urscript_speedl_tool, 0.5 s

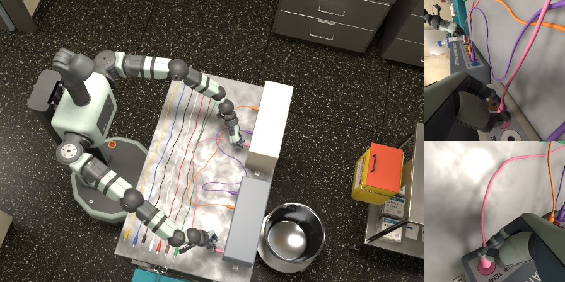R 61 1979 322, 53 67 -52, 12 55 83, 0, tips 17 29 105, 14 43 105, 6 37 53, -9 36 47. L 190 1976 803, 64 75 -16, 23 0 97, 9, tips 13 -24 104, 13 -55 105, 5 -36 62, -8 -33 55. Base. Camera 2026, 2 92 38, 100 -2 0

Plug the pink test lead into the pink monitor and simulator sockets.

speedl(in_tool([-0.025, -0.014, -0.011, 0.02, 0.00, 0.00]), a=5) # right
rq_move(255) # right
set_thumb([0.000, 0.000, 0.000]) # right
set_index([0.000, 0.000, 0.000]) # right
set_middle([0.000, 0.000, 0.000]) # right
set_ring([0.000, 0.000, 0.000]) # right
speedl(in_tool([0.001, 0.000, -0.007, 0.00, 0.00, 0.00]), a=5) # left
rq_move(229) # left
set_thumb([0.000, 0.000, 0.000]) # left
set_index([0.000, 0.000, 0.000]) # left
set_middle([0.000, 0.000, 0.000]) # left
set_ring([0.000, 0.000, 0.000]) # left
set_base([-0.002, 0.000, -0.004])
